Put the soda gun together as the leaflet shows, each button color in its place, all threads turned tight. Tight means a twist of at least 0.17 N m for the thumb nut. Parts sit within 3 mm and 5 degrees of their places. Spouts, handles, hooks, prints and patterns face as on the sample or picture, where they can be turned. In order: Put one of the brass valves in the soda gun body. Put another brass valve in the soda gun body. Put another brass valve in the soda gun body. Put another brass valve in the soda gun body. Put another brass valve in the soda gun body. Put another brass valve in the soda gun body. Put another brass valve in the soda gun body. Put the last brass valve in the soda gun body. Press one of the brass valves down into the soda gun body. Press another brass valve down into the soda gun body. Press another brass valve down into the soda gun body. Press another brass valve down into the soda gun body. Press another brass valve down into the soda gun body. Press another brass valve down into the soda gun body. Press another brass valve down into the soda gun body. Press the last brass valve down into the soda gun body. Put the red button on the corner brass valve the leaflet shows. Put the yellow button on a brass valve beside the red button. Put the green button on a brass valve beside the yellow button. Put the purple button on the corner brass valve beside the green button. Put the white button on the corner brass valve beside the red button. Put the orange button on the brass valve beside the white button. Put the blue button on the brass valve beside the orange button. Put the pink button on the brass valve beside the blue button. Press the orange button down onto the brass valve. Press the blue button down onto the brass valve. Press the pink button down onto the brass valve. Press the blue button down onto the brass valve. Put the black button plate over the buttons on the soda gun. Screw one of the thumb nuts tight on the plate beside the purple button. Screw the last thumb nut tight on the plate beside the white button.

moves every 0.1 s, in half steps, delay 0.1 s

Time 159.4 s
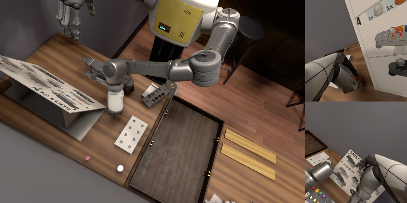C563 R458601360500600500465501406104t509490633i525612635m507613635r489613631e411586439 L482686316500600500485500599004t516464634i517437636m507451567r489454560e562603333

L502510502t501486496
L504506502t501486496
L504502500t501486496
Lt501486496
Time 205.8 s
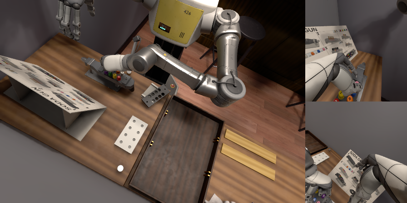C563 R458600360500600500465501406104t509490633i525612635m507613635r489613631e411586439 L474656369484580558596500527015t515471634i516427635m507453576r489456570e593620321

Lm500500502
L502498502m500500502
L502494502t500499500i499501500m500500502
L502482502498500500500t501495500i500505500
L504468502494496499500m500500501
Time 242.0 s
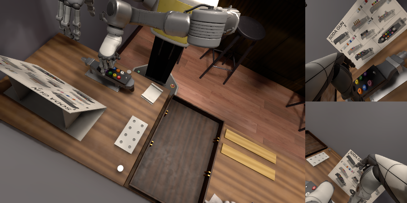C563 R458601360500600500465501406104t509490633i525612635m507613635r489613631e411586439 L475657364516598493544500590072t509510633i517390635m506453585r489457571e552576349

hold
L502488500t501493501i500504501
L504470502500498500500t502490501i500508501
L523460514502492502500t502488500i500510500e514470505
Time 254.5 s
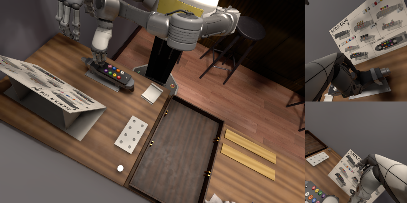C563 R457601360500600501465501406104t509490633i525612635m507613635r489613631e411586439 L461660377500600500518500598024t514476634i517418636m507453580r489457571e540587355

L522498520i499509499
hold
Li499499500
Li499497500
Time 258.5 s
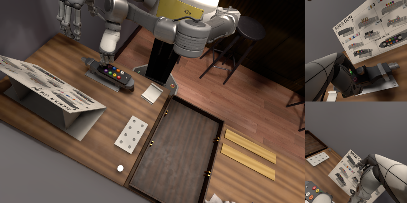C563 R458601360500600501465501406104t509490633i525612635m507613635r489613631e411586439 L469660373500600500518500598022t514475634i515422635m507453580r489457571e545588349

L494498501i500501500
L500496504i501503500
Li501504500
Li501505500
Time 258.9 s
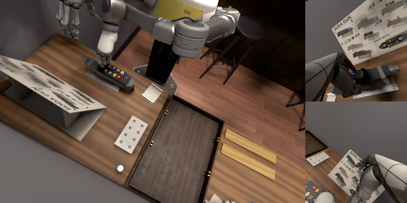C563 R458600360500600500465500406104t509490633i525612635m507613635r489613631e411586439 L467660373500600500518500598023t514476634i516420636m507453580r489457571e545589350

L502498500t500501500i501503499
L505498494i500503499
L507498489
L507498491
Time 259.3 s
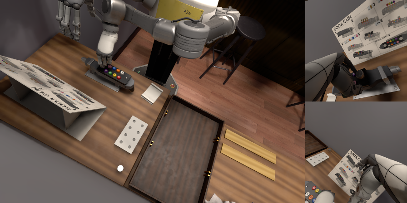C563 R457601360500600500465501406104t509490633i525612635m507613635r489613631e411586439 L468660371500600500518500598022t514476634i516423635m507453580r489457571e545589349

L502498496i500499500
L488500497
L476500494
L482500496
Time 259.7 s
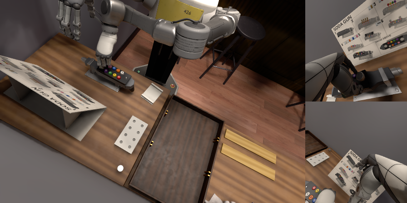C563 R458600360500600500465501406104t509490633i525612635m507613635r489613631e411586439 L466661370500600500518500598023t514476634i516422635m507453580r489457571e545589349

L494498499
hold
hold
L504498500i500501500
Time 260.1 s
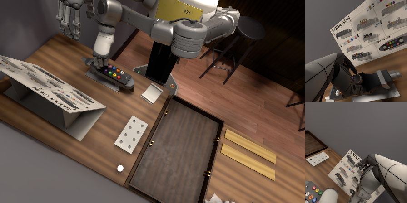C563 R458601360500600500465501406104t509490633i525612635m507613635r489613631e411586439 L464661370500600500518500598023t514476634i516422635m507453580r489457571e544590350

L504498500t501496500i500504500
hold
Li500504500
Lt501497500i500504500
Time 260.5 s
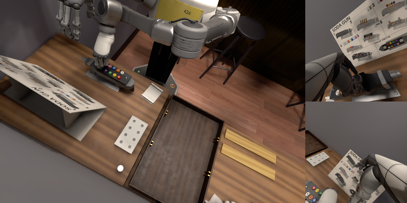C563 R457601360500600500465501406104t509490633i525612635m507613635r489613631e411586439 L464661370500600500518500598018t515473634i517425635m507453580r489457571e544590350

hold
Li499504500
Lt501498500i500504500
Li500504500
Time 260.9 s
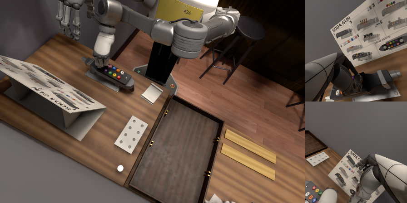C563 R458601360500600500465501406104t509490633i525612635m507613635r489613631e411586439 L464661370500600500518500598013t515471634i516430635m507453580r489457571e544590350

Lt500497500i500505500
Lt500494499i501507498
Lt502479494i504522492m500500497r500499497
Lt504465485i507534483r500500497
Lt504461483i507537481m500500496r500500497
L502498502500506500500t504461482i507538480m500500497r500500497
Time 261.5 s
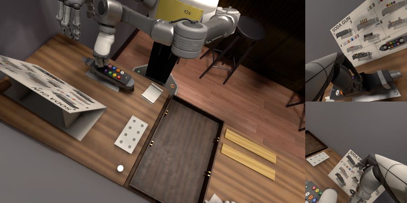C563 R458601360500600500465501406104t509490633i525612635m507613635r489613631e411586439 L464661369500600500518500598009t515468634i517433635m507453578r489456569e544590350

L502498502500544500500t505461482m500500497r500500497e529496475
L502498500500584500500t504462482m500500497r500500497
L502498500500604502500t504462482m500500497r500499497
L502498500502600502500t504462483m500500497r500499497e574516441
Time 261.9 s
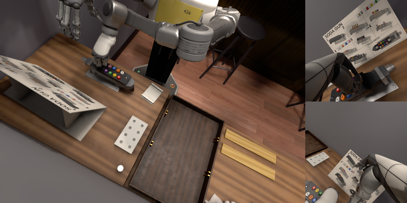C563 R458600360500600500465500406104t509490633i525612635m507613635r489613631e411586439 L464661370501600500547500588008t516467633i517433635m507452574r489456565e550589345

L502498500502564502500t504462483m500500497r500499497
Lt504462483m500500497
L502498502500506500500t504463483m500500497r500499498
Lt504462483m500499498
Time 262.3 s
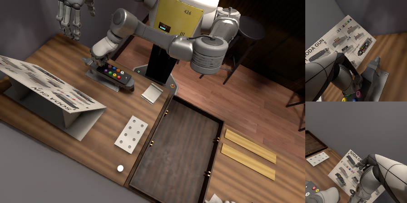C563 R458601360500600500465501406104t509490633i525612635m507613635r489613631e411586439 L464661370500600500582500557008t516467633i517433635m507452570r489455562e560591337

L502498500t504463483r500498499
L502498500502508500500t504463483
L502498500502544500500t504463483
L502498502500578500500t504463483e547510470
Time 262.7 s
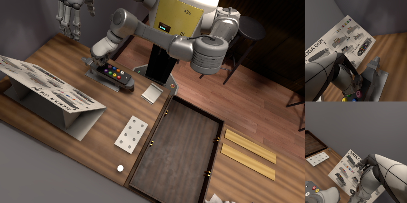C563 R458601360500600500465501406104t509490633i525612635m507613635r489613631e411586439 L464661370500600500583500556009t516467633i517433635m507451568r489453560e560591337

L502498500500562502500t504462483
L502498502502528502500t504463483
Lt504463483
Lt504464483
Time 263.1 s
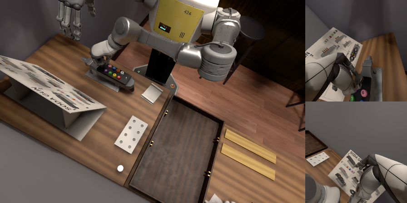C563 R458601360500600501465501406104t509490633i525612635m507613635r489613631e411586439 L464661369500600500598500522008t516466633i517433635m507451568r489453560e567592333

L499498508500508500500t504463483
L501498508500542500500t504463483
L501498508502574500500t504463483
L499498510502564502500t503464483i508539479e506486501
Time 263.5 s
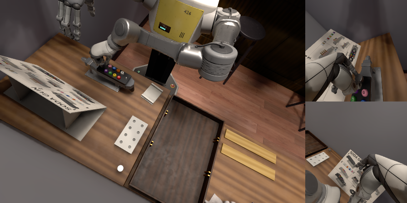C563 R458601360500600501465501406104t509490633i525612635m507613635r489613631e411586439 L464661369500600499599500510007t516466633i516433635m507451568r489453560e568592332

Lt503466484
Lt503466484
Lt503466484i508536480
Lt503470487i506531485
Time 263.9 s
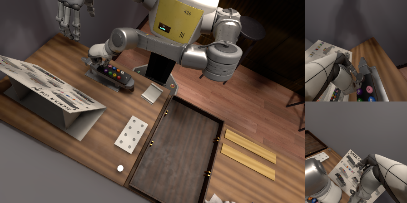C563 R457601360500600501465501406104t509490633i525612635m507613635r489613631e411586440 L464661368499600499599500483005t516464633i517435635m507451568r489453560e569590332

Lt501487496i502514495
L504496518t500501500i500501500
Li500499500
L505498515502502498500
Lt500498499i500501499
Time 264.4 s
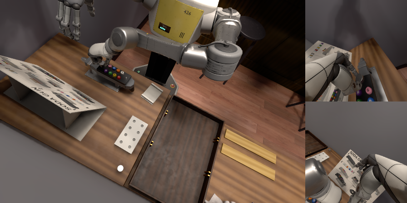C563 R457601360500600501465501406104t509490633i525612635m507613635r489613631e411586440 L464660369499600499598501482011t515469634i516432635m507451568r489453560e569590332

Lt500498499i500500499
L502500502500500500500t499503499i500496499m500500502r500501502
Lt499508500i500490500m500502504r500503506
Lt498509501i500490501m500501508r500503507
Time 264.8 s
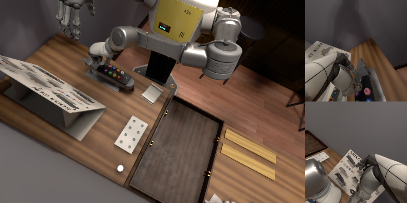C563 R458601360500600501465501406104t509490633i525612635m507613635r489613631e411586439 L464660370500600500598500481013t515470633i516430635m507451568r489453561e569590332

Lt499505501i500495501m500501508r500502507
Lm499500507r500501505
Lt500499500
Lr500500502
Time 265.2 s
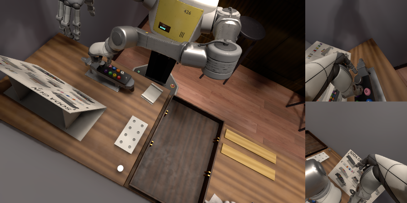C563 R458601360500600500465501406104t509490633i525612635m507613635r489613631e411586439 L464660370500600500598500482025t514478634i516421636m507453578r489457569e569590332

L504494500m500500501
L504476500500498500500
L504456496500492500500
L511444473500482500500
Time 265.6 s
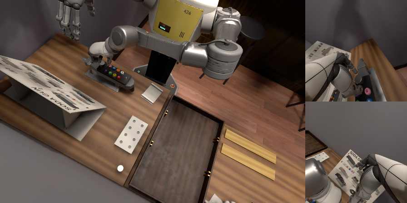C563 R457601360500600501465501406104t509490633i525612635m507613635r489613631e411586439 L464659370500600500598500482024t514477634i516421636m507453580r489457571e569588332

L520442442500470500500
L526458416500462500500
L529480402500460500500
L532494397498460500500e539496488
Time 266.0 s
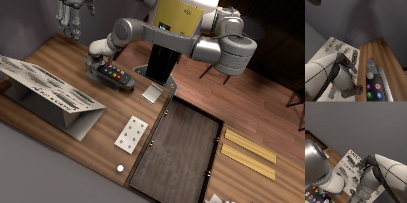C563 R458600360500600500465500406104t509490633i525612635m507613635r489613631e411586439 L467648359500600500600500502024t514477634i516421636m507453580r489457571e576582332

L532498397498460500500e535498489
L530498398498462500500e531504489
L530500398500462500500e527506490
L532498397500460500500e523504492
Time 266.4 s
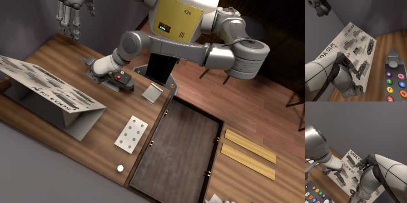C563 R458601360500600500465501406104t509490633i525612635m507613635r489613631e411586439 L473648336500600500595500530024t514477634i516421636m507453580r489457571e585582329

L532498399498460500500e517506494
L532500399498462500500e513510493
L530504398498462500500e507512495
L530512398498460500500e501518494
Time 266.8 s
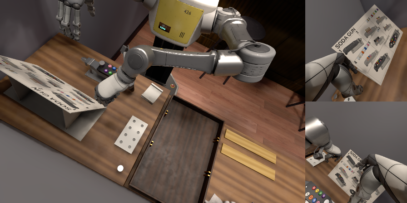C563 R458601360500600500465501406104t509490633i525612635m507613635r489613631e411586439 L479648314500600501583500556024t514477634i516421636m507453580r489457571e590583327

L529520400498460500500e495524493
L529532402498460500500e489530493
L529540406498462500500e483538492
L529546408498462500500e476540494
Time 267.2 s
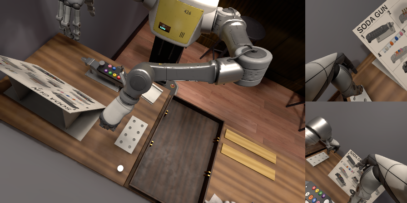C563 R458600360500600500465501406104t509490633i525612635m507613635r489613631e411586440 L485652292500600501563499578024t514477634i516421636m507453580r489457571e590587326

L527550408498460500500e470544497
L527548410498460500500e464548499
L526550412498462500500e460554500
L524552414498462502500e451558503
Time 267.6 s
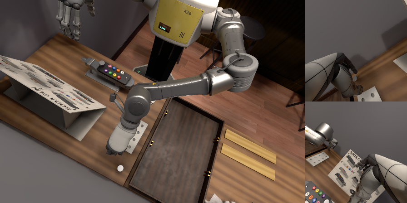C563 R458601360500600500465501406104t509490633i525612635m507613635r489613631e411586440 L491662272501600501538499593024t514477634i516421636m507453580r489457571e585595325

L524556418496462500500e443562511
L518556441496470500500
L511552471498484500500
L505534492498494500500
